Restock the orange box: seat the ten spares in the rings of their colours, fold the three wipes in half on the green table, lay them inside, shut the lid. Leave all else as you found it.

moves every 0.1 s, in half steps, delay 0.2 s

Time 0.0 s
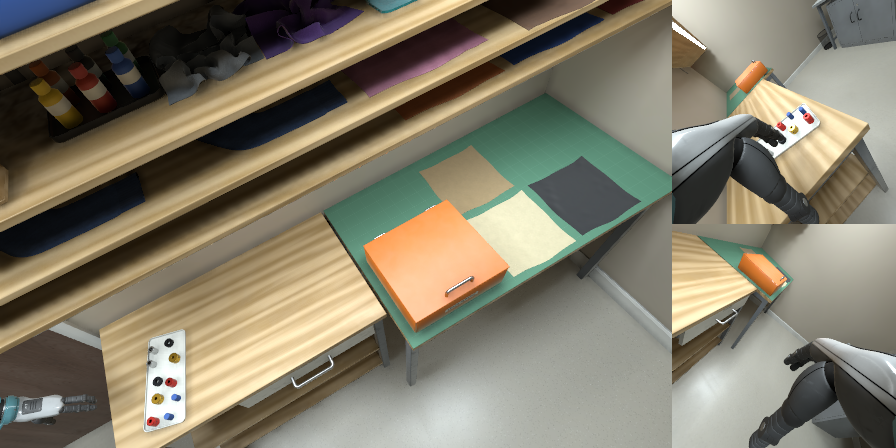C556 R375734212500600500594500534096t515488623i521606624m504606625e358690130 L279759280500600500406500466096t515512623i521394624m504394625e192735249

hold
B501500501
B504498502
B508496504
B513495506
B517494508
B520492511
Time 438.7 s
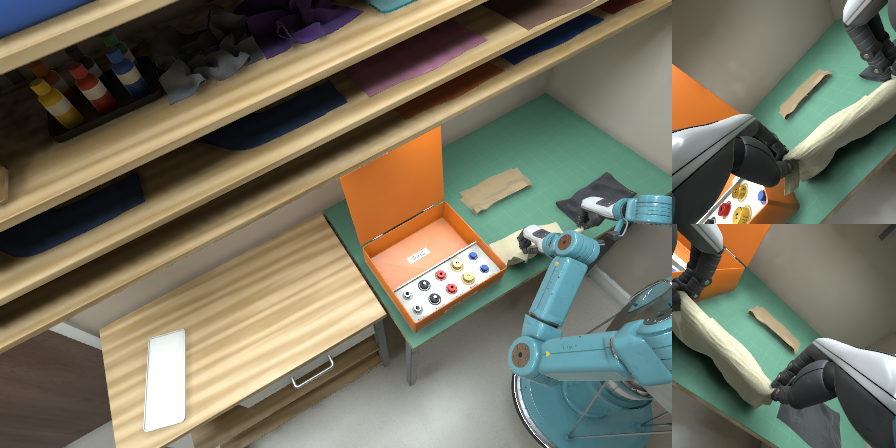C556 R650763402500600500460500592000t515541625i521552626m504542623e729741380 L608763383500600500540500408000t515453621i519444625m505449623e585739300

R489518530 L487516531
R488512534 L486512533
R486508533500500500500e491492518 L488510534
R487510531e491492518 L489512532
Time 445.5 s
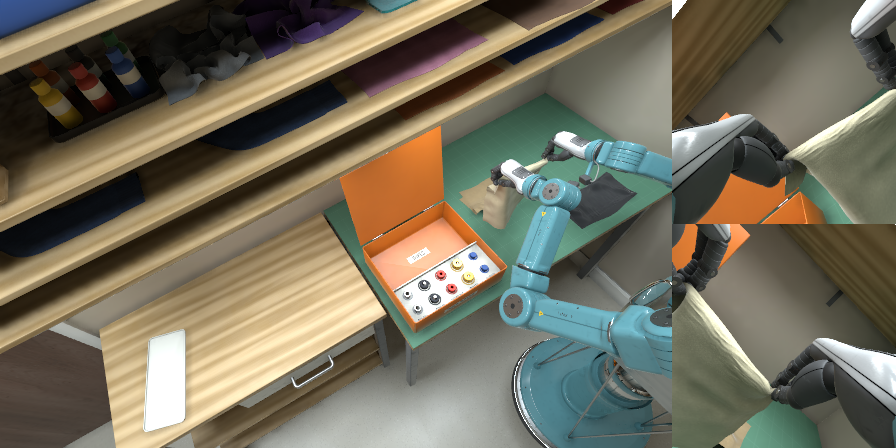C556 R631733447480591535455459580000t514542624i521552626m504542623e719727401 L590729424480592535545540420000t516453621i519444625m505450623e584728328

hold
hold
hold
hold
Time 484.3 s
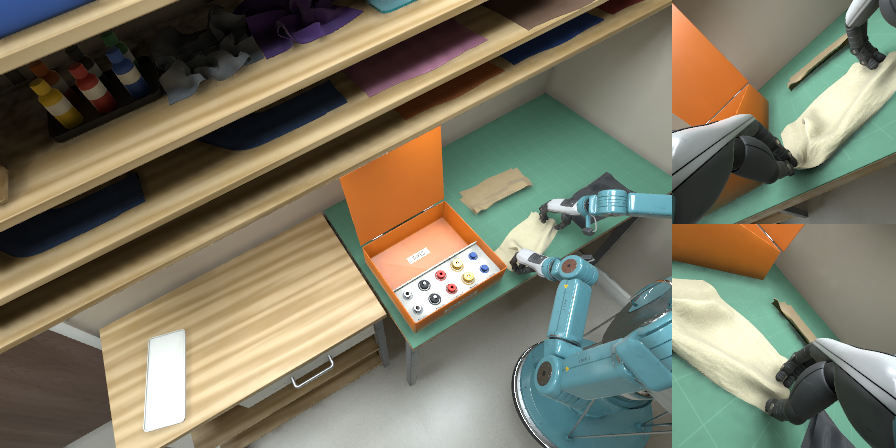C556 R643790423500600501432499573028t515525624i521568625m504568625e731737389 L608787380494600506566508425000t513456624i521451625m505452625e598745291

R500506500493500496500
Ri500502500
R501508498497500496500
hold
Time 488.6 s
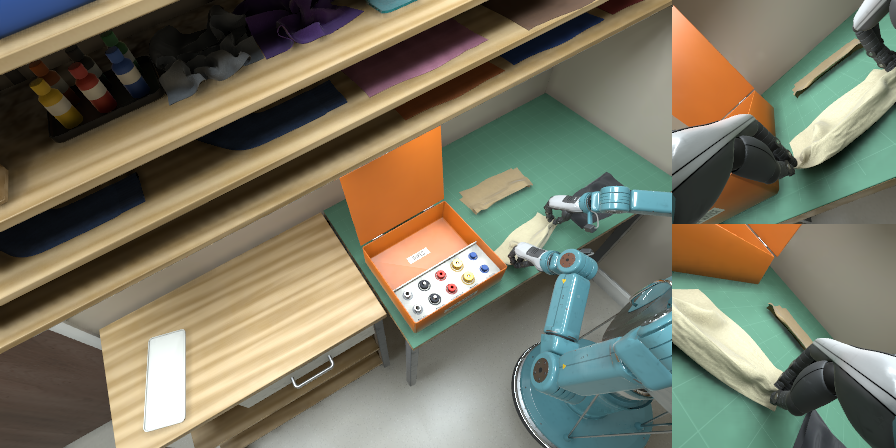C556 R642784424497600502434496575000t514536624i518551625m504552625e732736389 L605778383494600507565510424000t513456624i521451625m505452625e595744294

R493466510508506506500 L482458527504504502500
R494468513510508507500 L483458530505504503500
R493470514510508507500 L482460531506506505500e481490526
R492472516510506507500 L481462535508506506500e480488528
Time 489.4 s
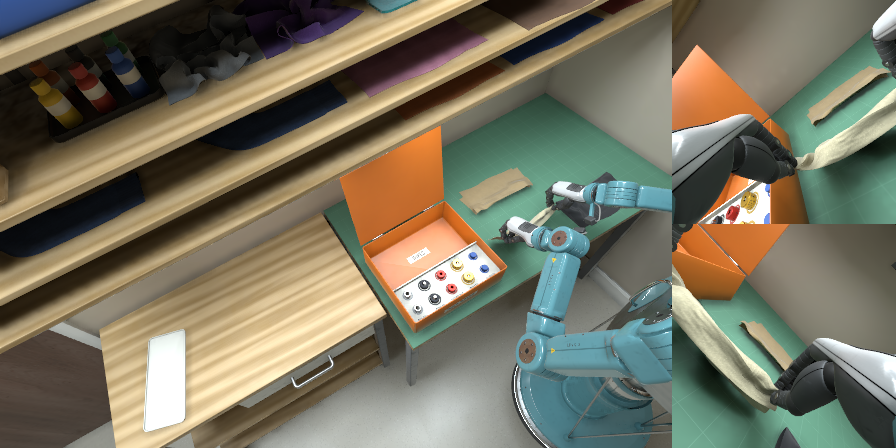C556 R639771430489598516442481579000t514536624i518551625m504552625e731737389 L597761397488598516558520421000t513456624i521451625m505452625e589741305

R492482525510508507500 L480478541510508507500
R490486524508508506500 L481482538510508507500
R492490521509506504500 L484486532509506504500
R496492518507504504500 L487490527507504504500
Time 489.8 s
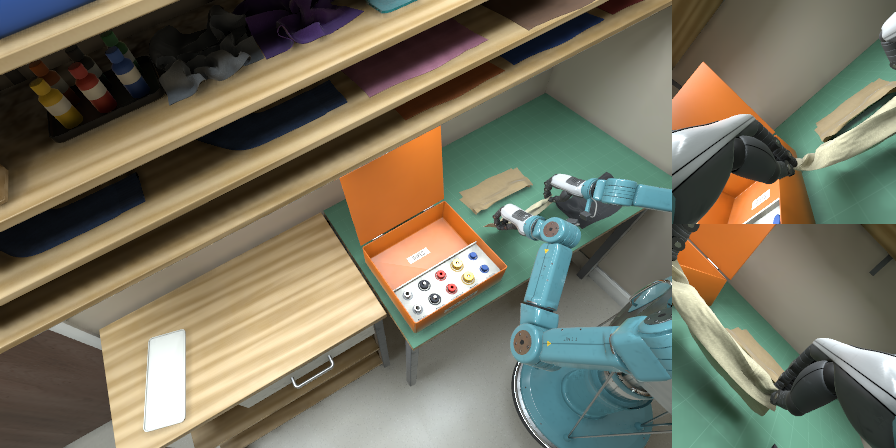C556 R638768435485596522447473581000t514536624i518551625m504552625e729737389 L593757405485596522553527420000t513456624i521452625m505452625e588739308

R498494513 L493494519
R499498506502502501500e499496506 L498498508502502501500
L499500502
hold
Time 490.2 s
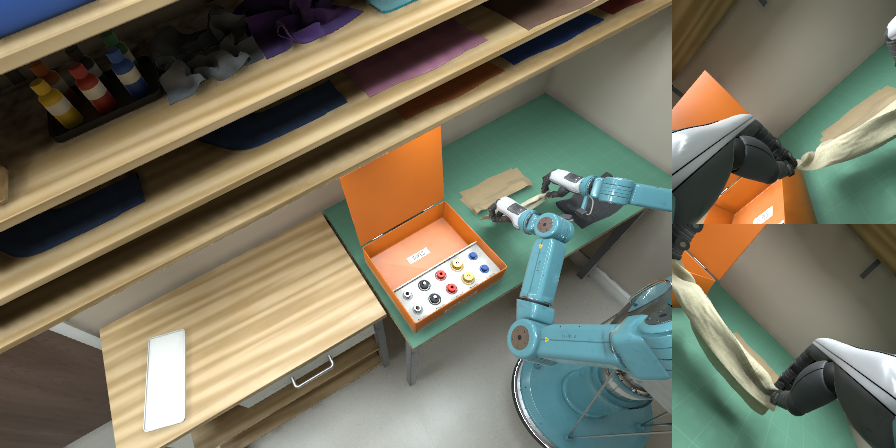C556 R636766438484595526450469581000t514536624i518551625m504552625e728736389 L591755410484595526550531419000t512456624i521452625m505452625e586738311

hold
hold
hold
hold
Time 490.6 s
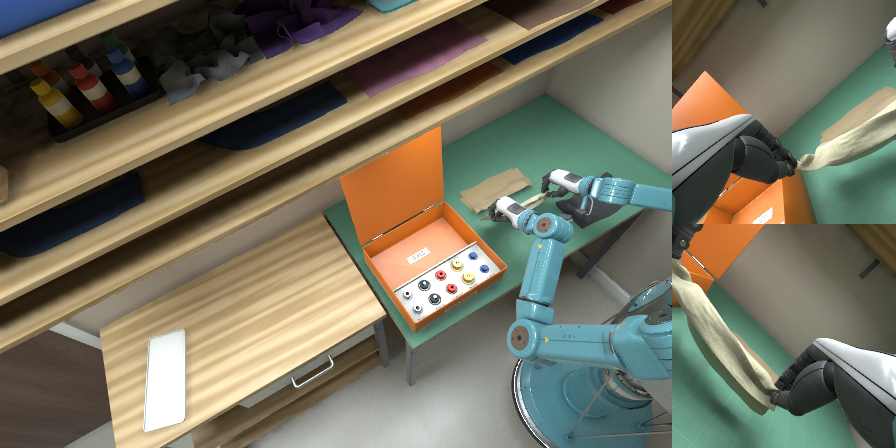C556 R636766438484595527450469581000t514536624i518551625m504552625e728736390 L590755410484595526550531419000t512456624i521452625m505452625e586738311

hold
hold
hold
hold
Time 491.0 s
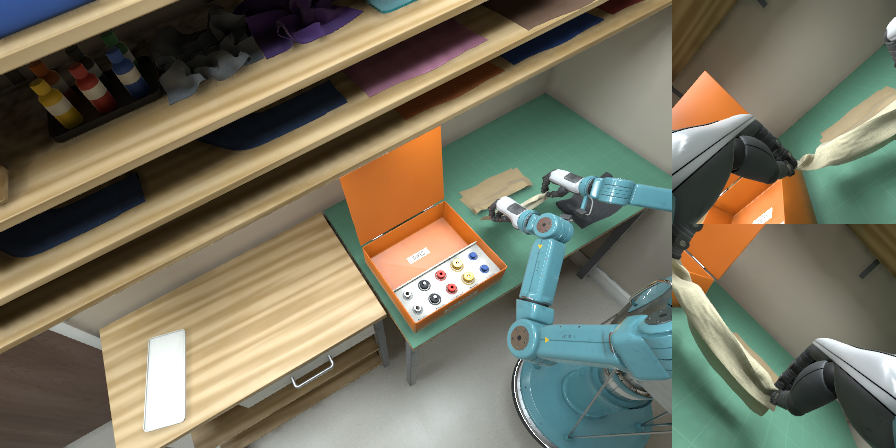C556 R636766438484595527450469581000t514536624i518551625m504552625e728736390 L590755410484595526550531419000t512456624i521452625m505452625e586738311

R497498501496500498500 L499500502495500497500
R497498501493500496500 L498498504489500495500
R497496505487500494500 L496496507485500490500
R497496505485500490500 L496498509479500488500
R495496506481500489500 L495498511476500486500e492478543
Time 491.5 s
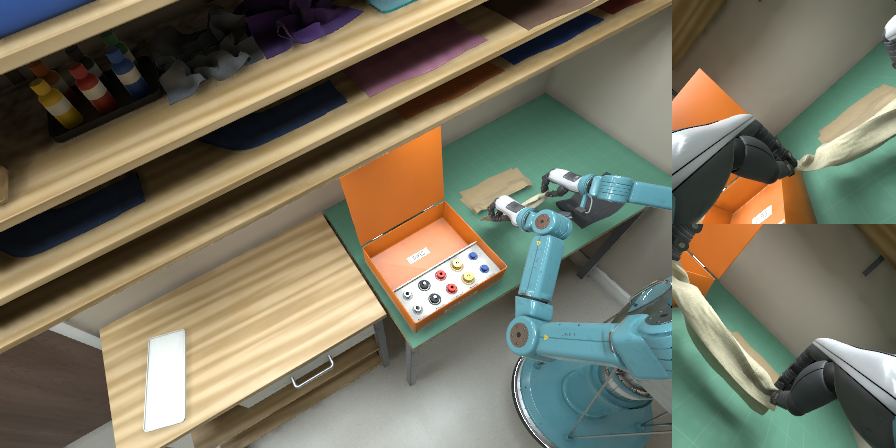C556 R636766438486597522450474582000t514536624i518551625m504552625e726735391 L590755410487597520551524417000t513456624i521452625m505451625e586736314

R494496508479500488500 L494496513475500483500
R496494509479500488500 L494496513473500482500
R496494509481500489500 L496496513473500482500
R495496506481500489500 L495496511474500485500
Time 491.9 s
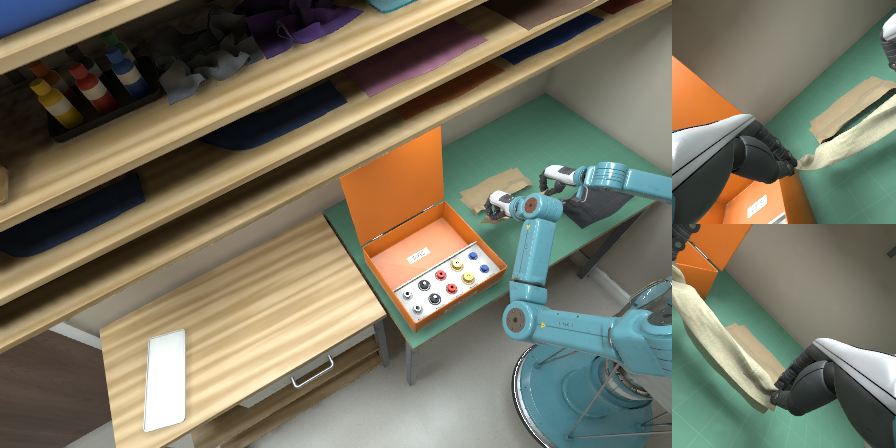C556 R636765439495600508448491585000t514536624i518551625m504552625e721732396 L589754412499600502552502415000t513456624i521452625m505451625e585732324

R495496506483500489500 L496498509478500487500
R496496505486500493500 L496498507483500489500e496474531
R500498500491500496500 L499498502487500491500e490478520
R511500483495500497500 L508498484e485490499
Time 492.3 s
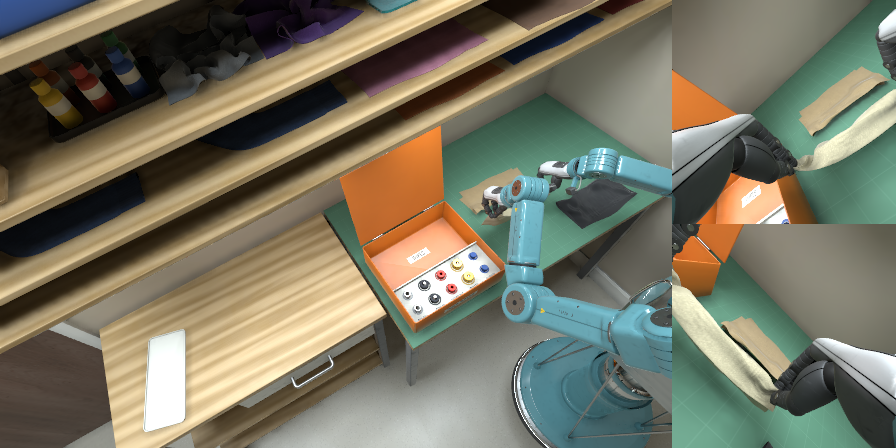C556 R635764440502600496448505585000t514536624i518551625m504552625e715728399 L589754413509599486552483416000t513455624i521451625m504451625e585726332

R515500474 L515500474e487504485
R498500504 L498500504
R480500537 L480500537
R493500514 L491500513
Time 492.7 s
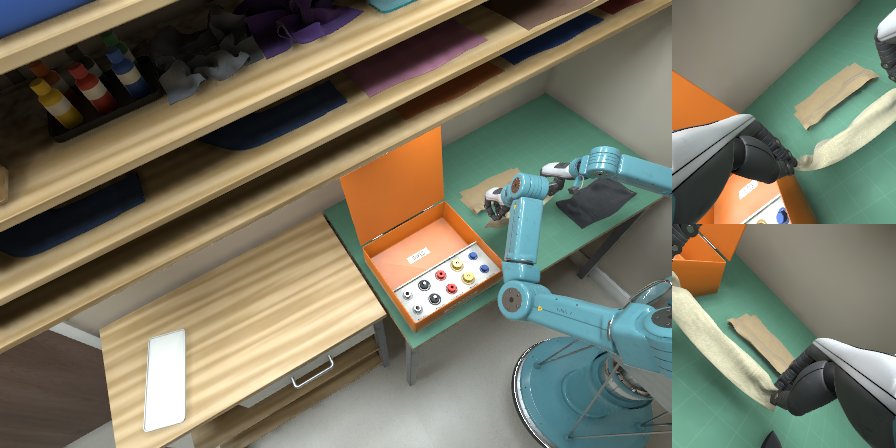C556 R637764437503600493448507585000t514536624i518551625m504552625e716729398 L591754410511598482551479417000t513455624i521451625m504451625e583725331

R517500470 L517502470
R509498487 L507498486
R482498531 L482498531
R481502533 L481502533
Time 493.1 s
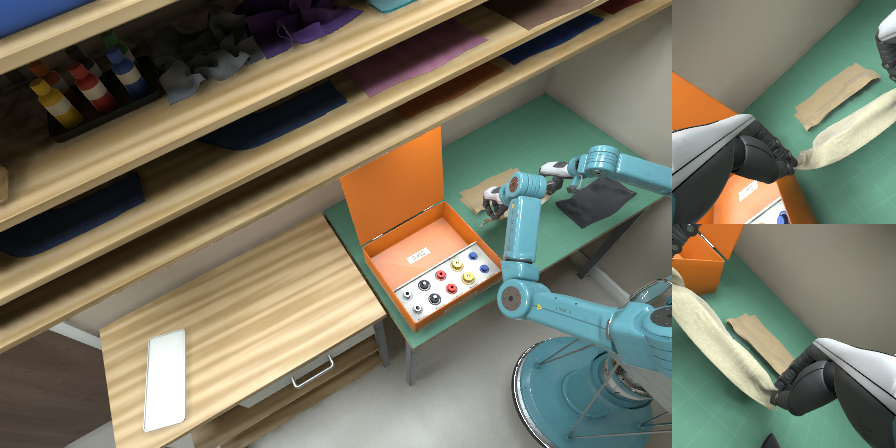C556 R636764438503600494448507585000t514536624i518551625m504552625e716729398 L590753411511598483551480417000t513455624i521451625m504451625e583725332

R500502500 L500502500
R511498483 L509498482
hold
L502502501
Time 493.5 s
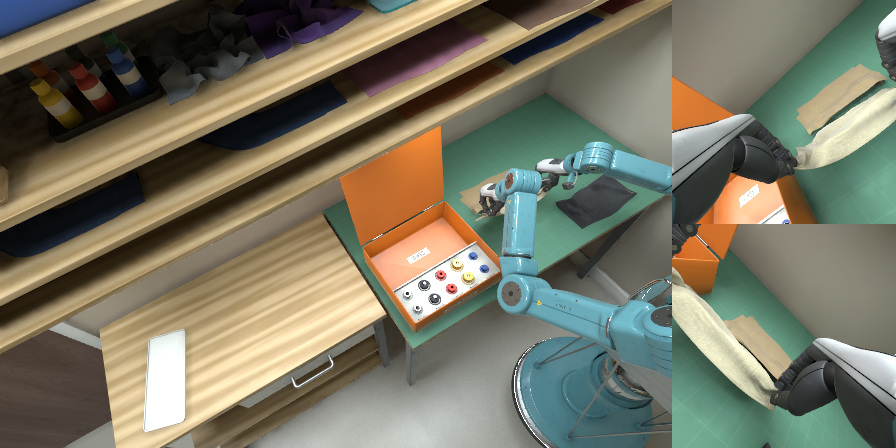C556 R635764440503600493448507585000t514536624i518551625m504552625e714728399 L589753414511598483551479417000t513455624i521451625m504451625e583724333

hold
hold
hold
hold
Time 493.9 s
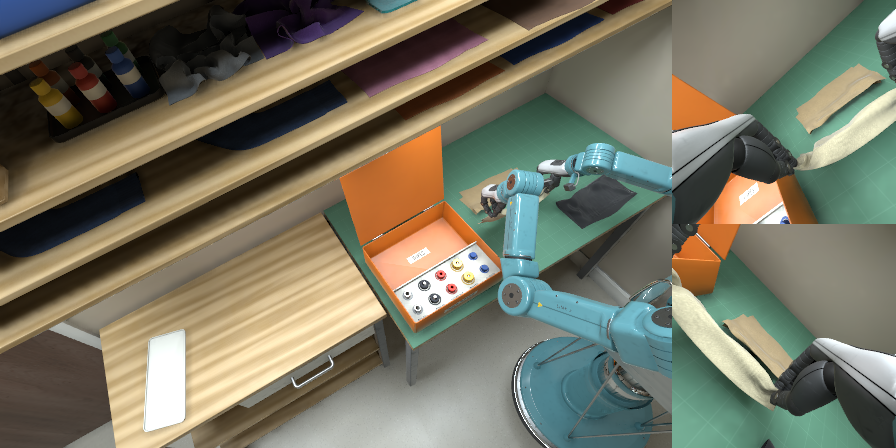C556 R635764441503600493448507585000t514536624i518551625m504552625e714728399 L589754414511598482551479417000t513455624i521451625m504451625e583724333

hold
hold
hold
hold
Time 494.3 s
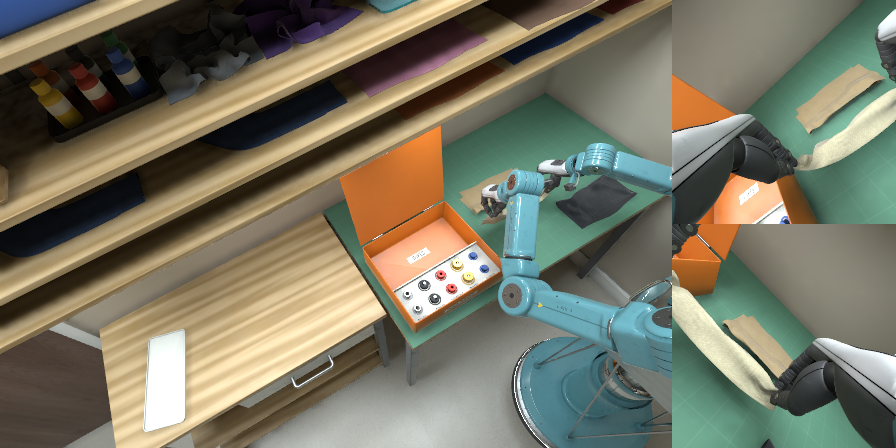C556 R635764440503600493448507585000t514536624i518551625m504552625e714728399 L589754414511598482551479417000t513455624i521451625m504451625e583724333

hold
hold
hold
hold
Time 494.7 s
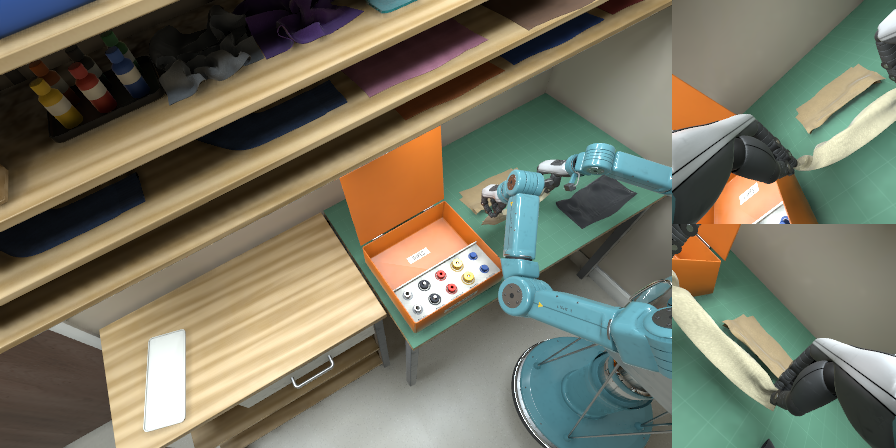C556 R635764440503600493448507585000t514536624i518551625m504552625e714728399 L589754414511598483551479417000t513455624i521451625m504451625e584724333

hold
hold
hold
hold
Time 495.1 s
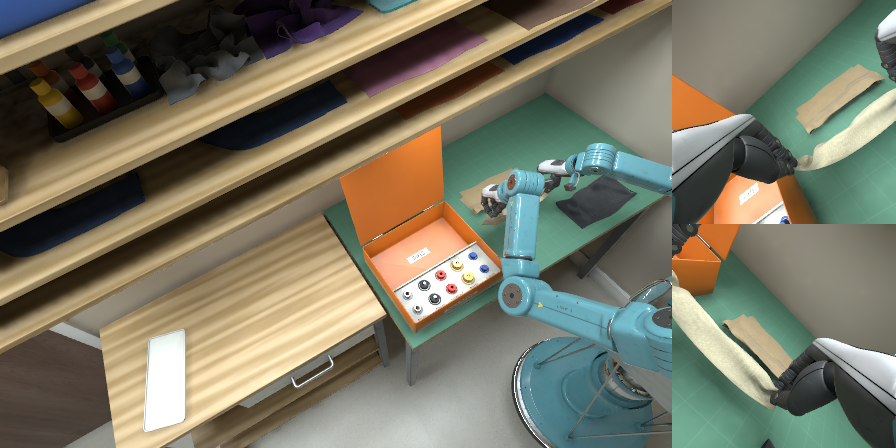C556 R635764440503600493448507585000t514536624i518551625m504552625e714728399 L589754414511598483551479417000t513455624i521451625m504451625e584724333

hold
hold
hold
hold
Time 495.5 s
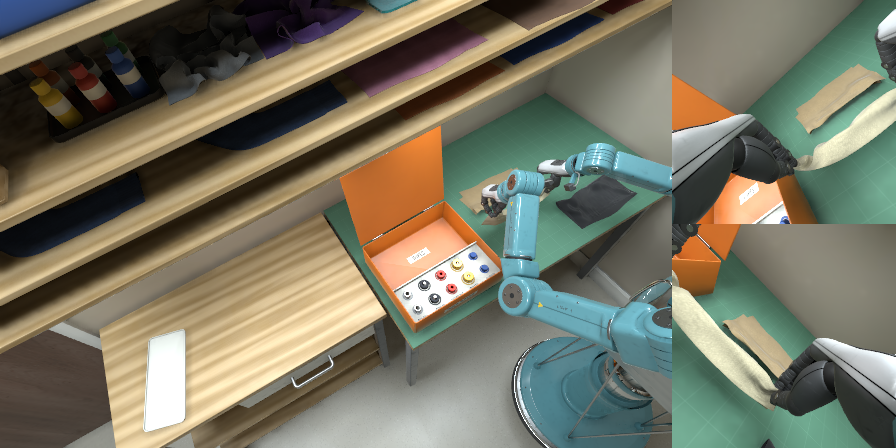C556 R635764440503600493448507585000t514536624i518551625m504552625e714728399 L589754414511598483551479417000t513455624i521451625m504451625e584724333

hold
R499506502504500502500 L497506501505500504500
R498514504509500504500 L497512501512500508500
R498522504514500507500e518510491 L497520501519500511500
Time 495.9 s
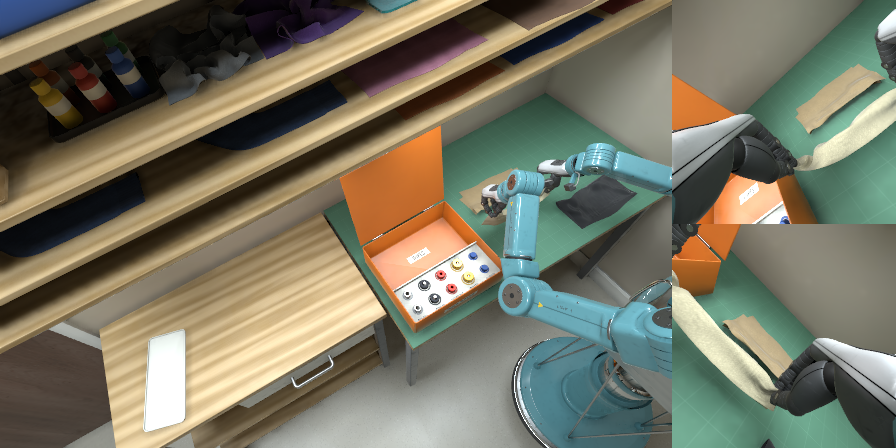C556 R635764441503600494448507585000t514536624i518551625m504552625e714728399 L589754414511598483551480417000t513455624i521451625m504451625e583724333

R496526505519500511500 L499524502526502515500
R498532504522502513500 L500528500531502519500
R499532502524502514500 L502530496532502520500
R501530498522502513500 L503530495532502520500
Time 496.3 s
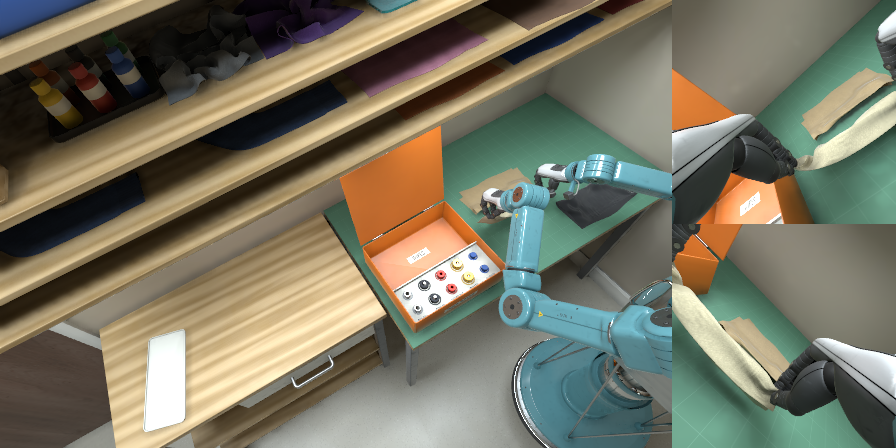C556 R634770442496600507448492585000t514536624i518551625m504552625e718732395 L588759415499600501552501414000t513455624i521451625m504451625e583730325

R502528496521502512500 L503528495530502517500
R504524493 L506526492517502511500
R506522487505502503500 L510522485e499510475
R511518481 L511520478
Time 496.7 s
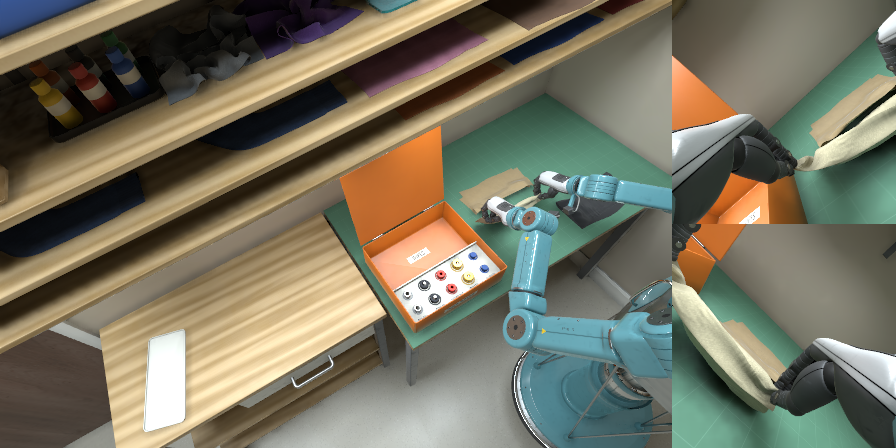C556 R634776442488597521451476584000t514536624i518551625m504552625e722736390 L588764414488597520549523416000t512456624i521452625m504451625e585735314

R513516478 L513520473500500500500
R513516478 L517520470
R512516479498502499500 L516522472498502499500
R511514481495502497500 L514522476497502496500
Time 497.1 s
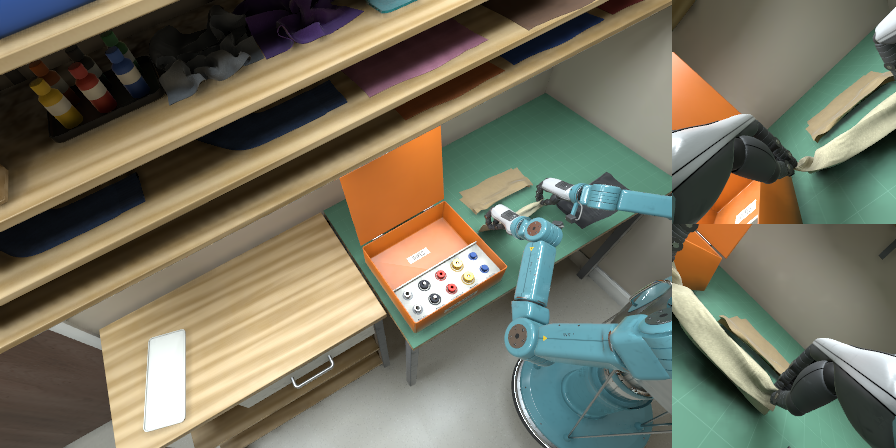C556 R636779438488597521451475584000t514536624i518551625m504552625e725738387 L591769409487597520548524416000t512456624i521452625m504451625e585737309

R509512487494500495500 L513522478495500496500
R508512488494500495500 L512520479495500497500
R508512488493500496500 L512522479493500496500
R508512488493500496500 L511522478493500496500
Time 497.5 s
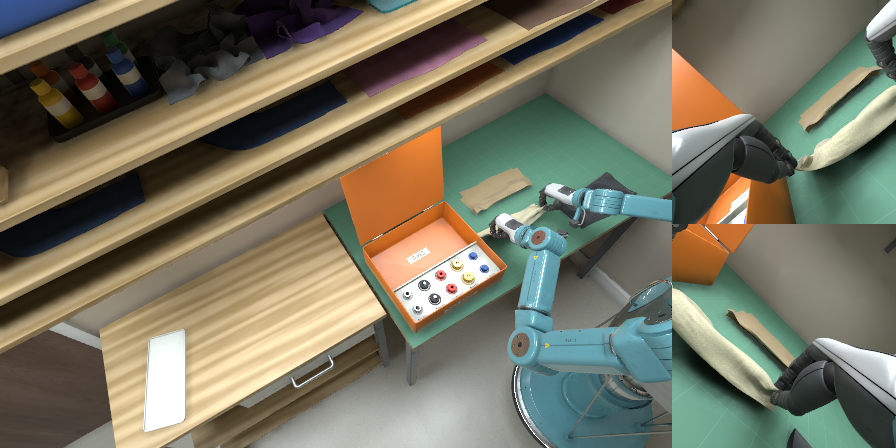C556 R638782435490598518451479585000t514536624i518551625m504552625e726739385 L594773405489598518548521415000t512456624i521452625m504451625e586738306

R507512490493500496500 L511522478493500496500
R505510489493500496500 L511524481495500497500
R505510489491500496500 L511524483495500497500
R505510489492500494500e499496506 L511524481495500496500
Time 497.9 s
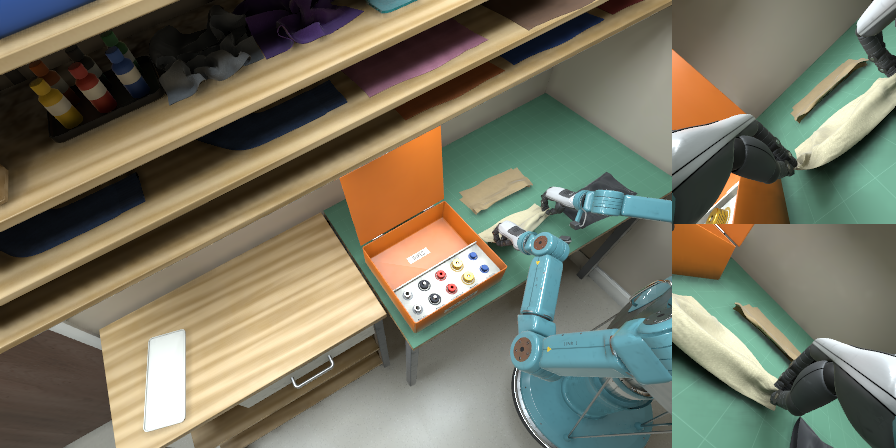C556 R640784432493599513451485586000t514536624i518551625m504552625e727739385 L597778399492599513549515414000t512456624i521452625m504451625e587740303

R504510491494500495500 L511526481494500495500
R506512492495500497500 L508524484495500497500
R505510494495500497500 L507522486495500497500
R503508495495500497500 L506516487e497500496
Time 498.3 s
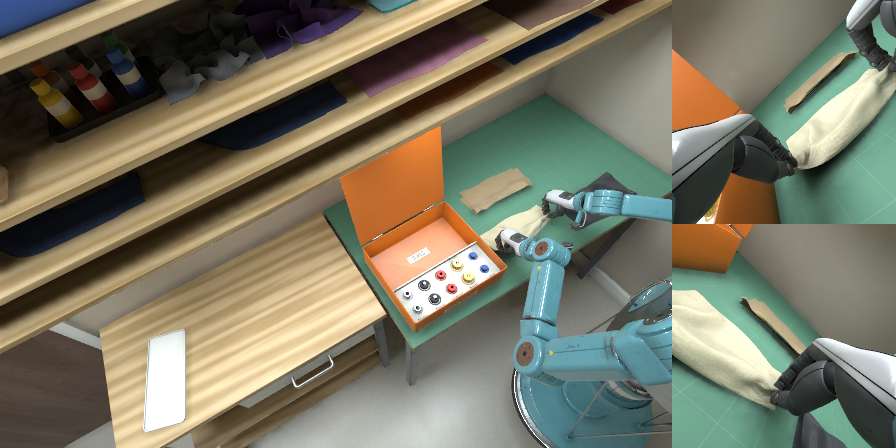C556 R641787429496600508450491586000t514536624i518551625m504552625e726739385 L599783396495599509549511413000t512456624i521452625m504451625e588741301

R500504496 L504512491498500499500
R501502498498500499500 L502506496
hold
hold
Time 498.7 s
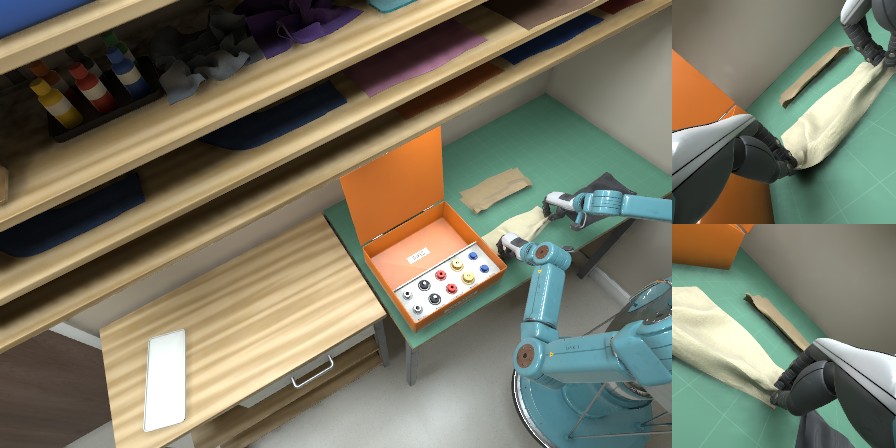C556 R642788428497600505450494587000t514536624i518551625m504552625e726739385 L600786394495600508549509413000t512456624i521452625m504451625e588741300

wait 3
R500506500496500498500 L500504500498500499500
R500508500493500496500 L500510500
R498510499491502496500 L500512500496500498500
R500512500493502496500 L501512498
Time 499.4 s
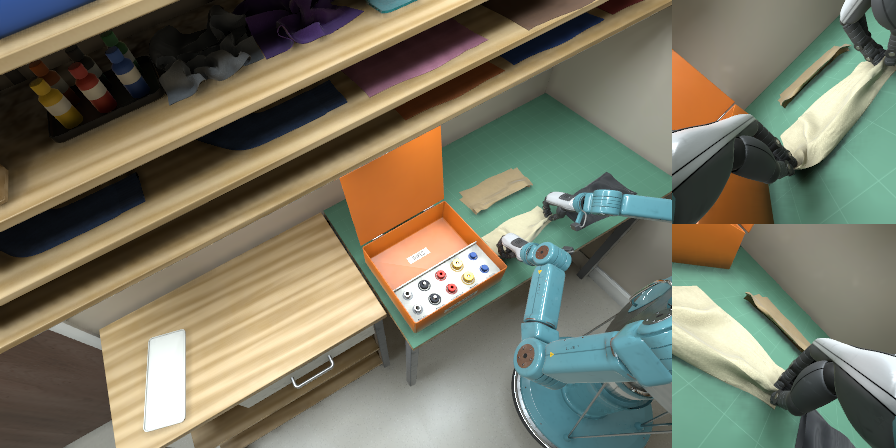C556 R642788429498600504450495587000t514536624i518551625m504552625e726739386 L600786394496600507549508413000t512456624i521452625m504451625e588741300

R500510500495500497500 L500508500
hold
hold
hold
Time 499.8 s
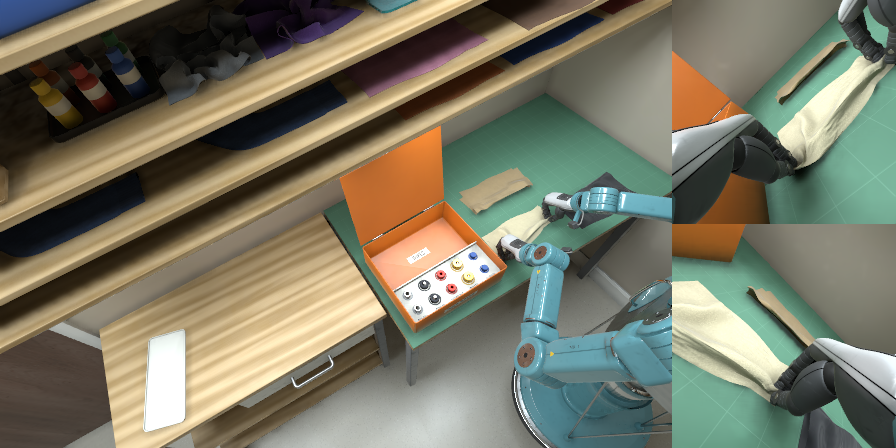C556 R642790428500600499451501587000t513536624i518551625m504552624e724738386 L600788393496600506549507413000t512456624i521452625m504451625e588741300

hold
R500502500
R500504500
hold
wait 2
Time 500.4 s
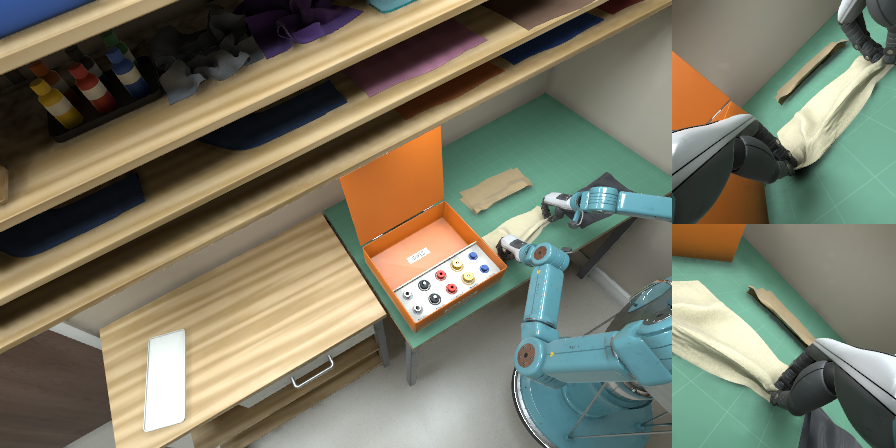C556 R642790428501600499451501587000t513536624i518551625m504552624e724738386 L600789394496600506549507413000t512456624i521452625m504451625e588741300

R501504498t504523491m500493497
R502504496t503513495i502494497m500501499
R503502495t502494500i503513501m500515501
R504502493t502483500i503520501m500522501
R504502493t501479501i502521500m500520501
R503502495t500485500i501521499m500514500
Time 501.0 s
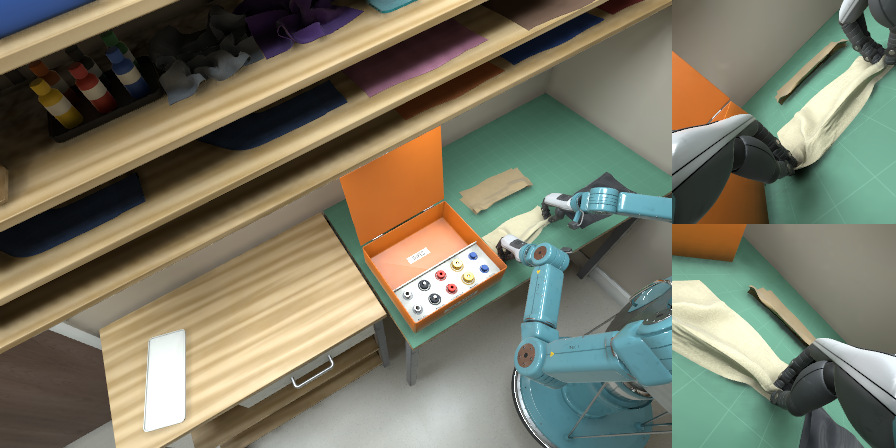C556 R642790428501600499451501587003t514537623i519554625m504556624e725739386 L600789394496600506549507413000t512456624i521452625m504451625e588741300

R504502495t500494500i501516499m501509500
R504500495t500499500i501511499m501506500
R505502494i500499500
R503502495i499494501
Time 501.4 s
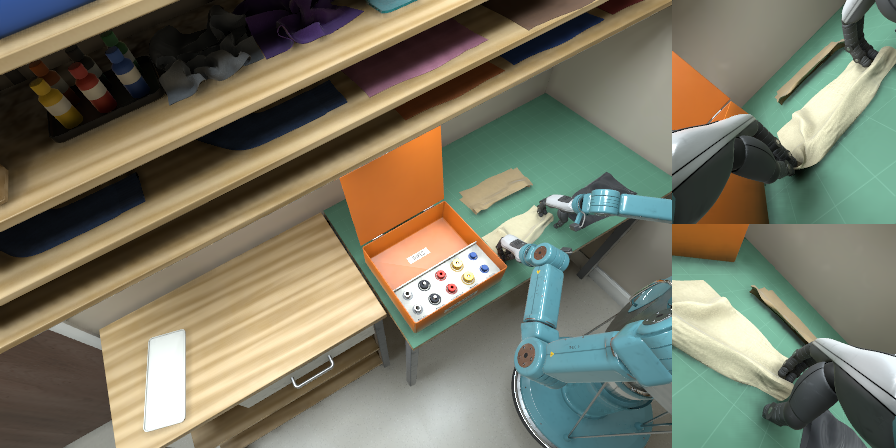C556 R643790426501600499451501587047t515517624i522581624m504577625e726739385 L600789393496600506549507413000t512456624i521452625m504451625e588741300

R503504495m500500501
R504504493
R504504491i500497500m499497501
R504506491m499496500
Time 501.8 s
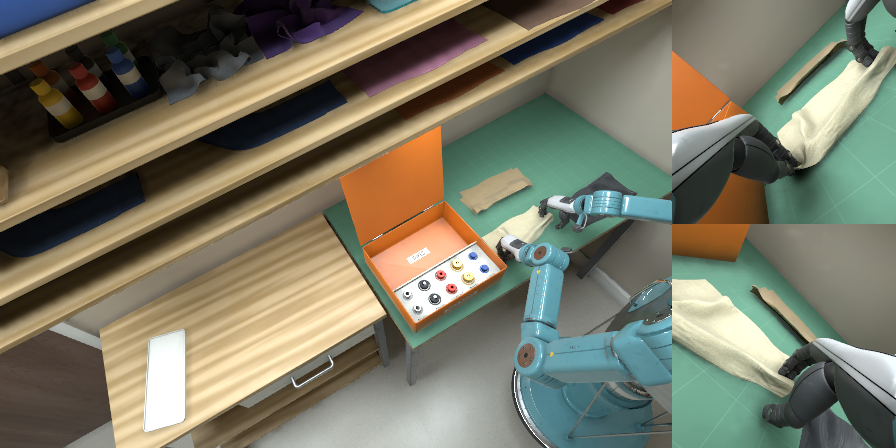C556 R644790425500600499451501587047t515518624i521578625m505581625e727739384 L600789394496600506549507413000t512456624i521452625m504451625e588741300

R504506493m499495500
R504506493m500494500
Rm500495500
Rm500496500
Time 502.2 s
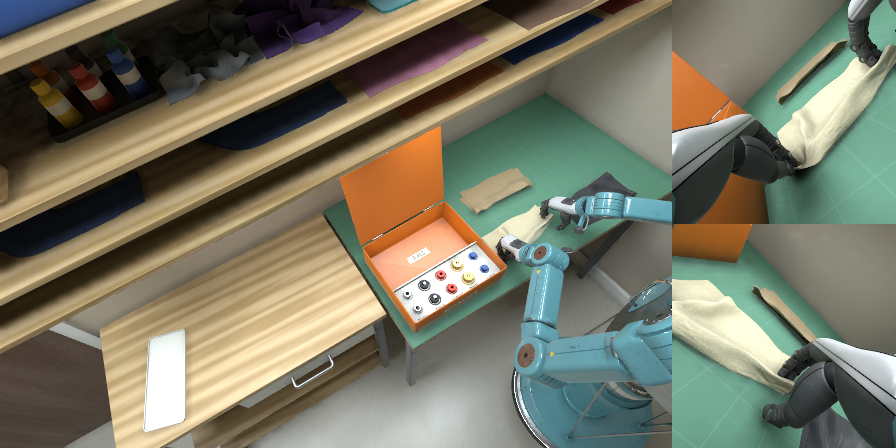C556 R644790424500600500451500587045t515518624i521576625m504579625e727740384 L600789393496600506549507413000t512456624i521452625m504451625e588741300

Rm500496500
hold
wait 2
Rm501499500 Lt505484493i498511495m500503497
Lt503500498i500498499m500493500
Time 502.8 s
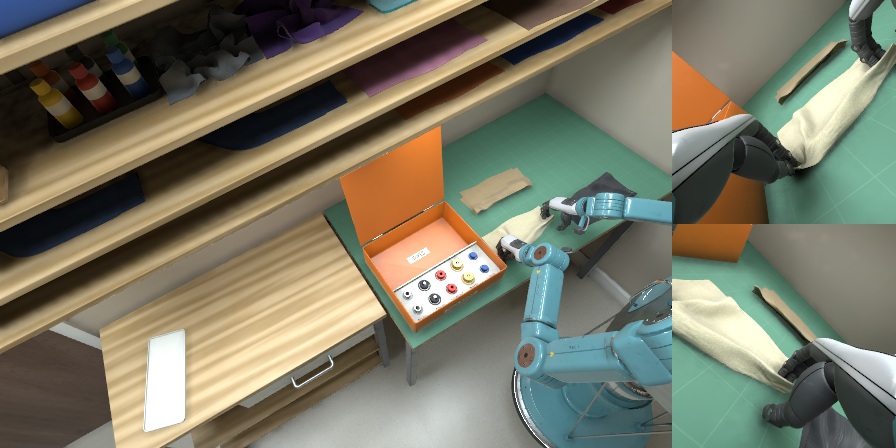C556 R644790424500600500451500587042t515518624i521575625m504575625e728740384 L600789393496600506549507413000t512456624i521452625m504451625e588741300

Lt503513501i501489501m500488501
Lt504516501i501484500m500490500
Ri501500501 Lt505517502i500484500m500488501
Rm499500500 Lt502509500i500491499m500493500
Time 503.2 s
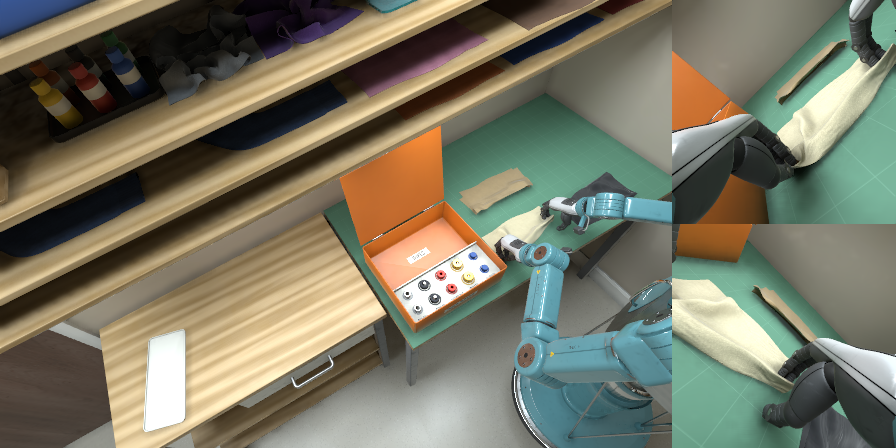C556 R644790424500600500451500587042t515518624i521575625m504574625e728740384 L600789393496600506549507413008t514465624i522442625m504441625e588741300

Rm499500500 Lt500502500i500498500m500497500
R501506498
Rm500501500
Lt500499500i500501500
Rm501501500
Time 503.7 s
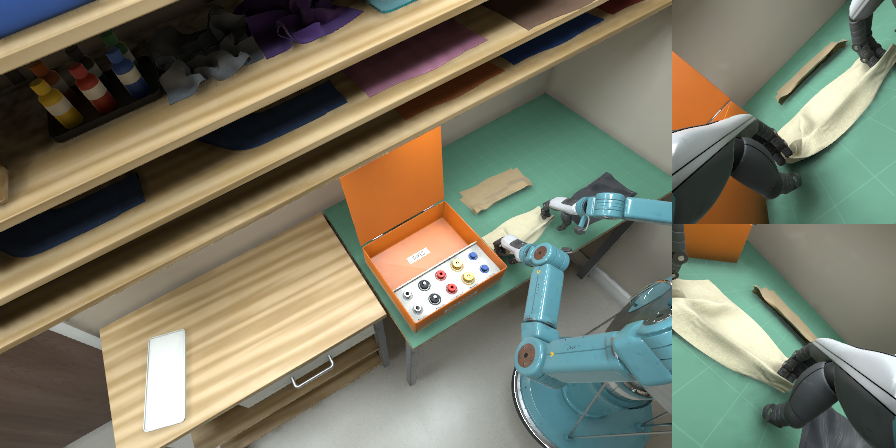C556 R644790424500600500451500587043t515518624i521575626m504575625e728740384 L600789393496600506549507413021t515471624i521435625m504435625e588741300

Ri500501499
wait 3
Rm500501501 L499490493498498499500
L500480487
Ri499500501 L500466491497502496500
L497454501495506496500
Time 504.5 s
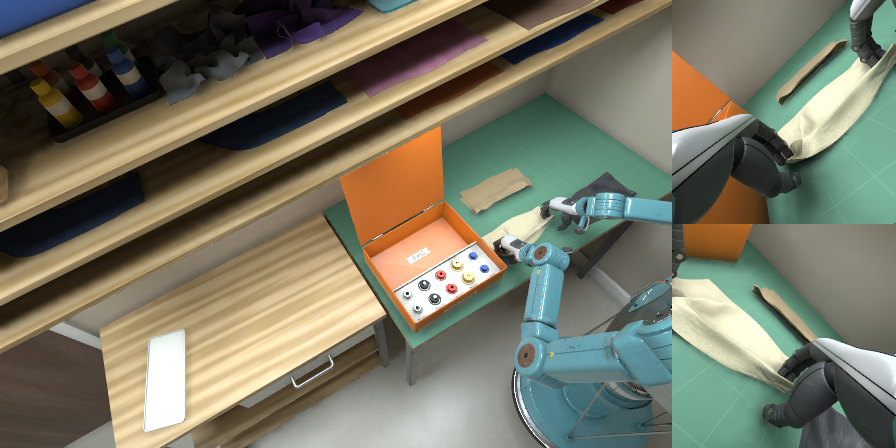C556 R645790424500600499451501587043t515518624i521576625m505575625e728740384 L600788393497600505550506413021t515471624i521435625m504435625e588741300

L492446512493508496500
Ri500499500 L489448517493510496500
Rm499501500 L488448521495512497500
L486452524496512498500
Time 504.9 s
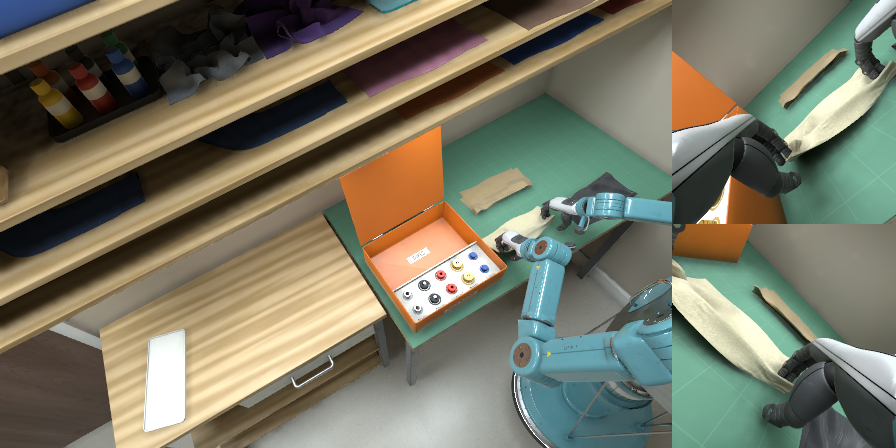C556 R644790424500600500451500587043t515518624i521576626m504576625e728740384 L599777393499600502546502411021t515471624i521435625m504435625e584738303

L483454530500512500500
L482460531500512500500i499501500e476476531
Rm500501501 L482466531500512500500
L482474527500510500500i499502500m500500501
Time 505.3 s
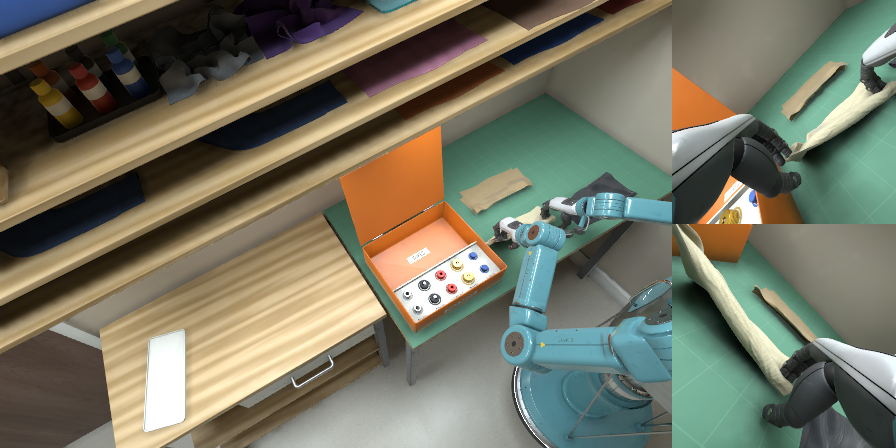C556 R644790424500600500451500587043t515518624i521576626m504576625e728740384 L597769397500600500539500408021t515471624i522434625m504435625e581735308

L487482522500508500500i500501500
Rm501501500 L491488518500506500500
hold
Ri501500500 L498498504
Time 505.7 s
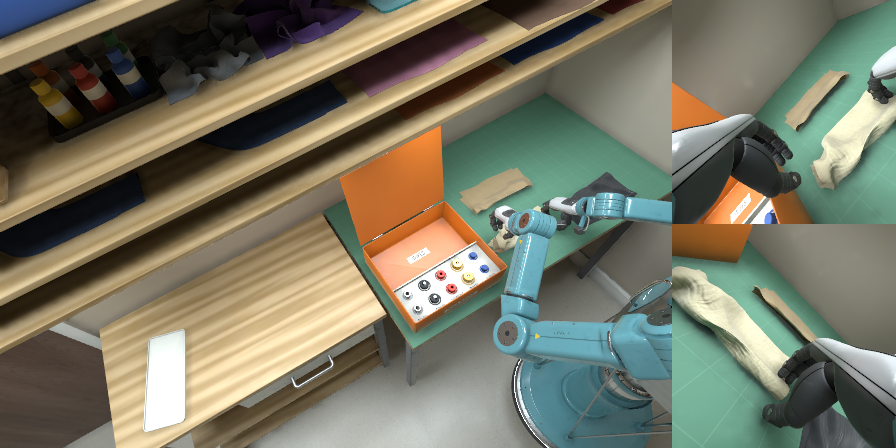C556 R644790424500600500451500587043t515518624i521576626m504576625e728740384 L593763403500600500531500405021t515471624i521436625m504435626e577731313

hold
hold
R500492500498494499500t500505500i500495500m500495500 L498498495502502501500t500505500i500494500m500495499
R499478502498484499500 L497492487504504500500
R496462505500474500500t500505500i500495500m500495500 L497486479506508501500m500496500
